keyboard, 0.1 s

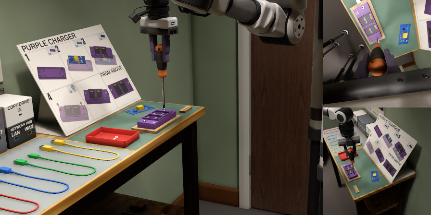R -19 321 1607, 1 100 2, -76 -1 65, 33. Camera 518, -1 29 96, 100 5 0

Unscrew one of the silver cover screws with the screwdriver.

> r5 e2 x10
